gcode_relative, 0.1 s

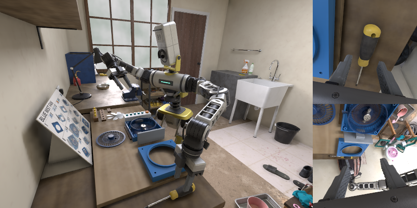R 399 -96 291, 0 71 -71, -100 0 1, 58. L 606 392 65, 15 -9 -98, 51 86 0, 48. Base. Camera 990 535 514, -77 -53 -36, -58 82 3

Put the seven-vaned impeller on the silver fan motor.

T1 G91 G1 X-1.3 Y-3.6 Z-3.9 A-0.9 B-0.2 C0.5 S58.2
